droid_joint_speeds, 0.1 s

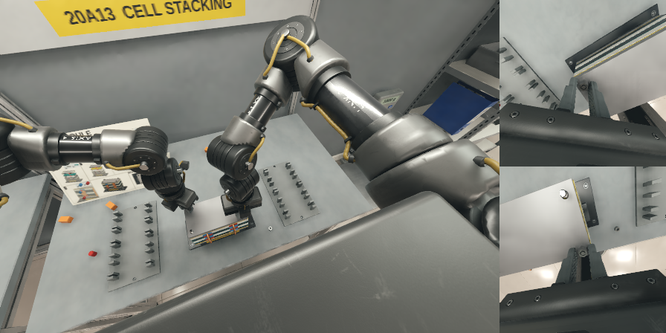R joints 98 2 -125 127 -56 -13 -147, 339 -84 1021, 0 0 -100, -7 -100 0, 20. L joints 90 11 -111 111 -71 -8 144, 426 87 1021, 1 0 -100, -70 -71 0, 20. Torso joints 914. Base. Camera 118 -26 1600, 55 -21 -81, -35 -94 0

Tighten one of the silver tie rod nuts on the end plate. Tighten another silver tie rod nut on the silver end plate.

[0.00, 0.00, 0.00, -0.01, 0.00, 0.00, -0.01, 1.00, 0.00, 0.00, 0.00, 0.01, -0.01, -0.01, 0.02, 1.00, 0.000, 0.000, 0.000, 0.00]
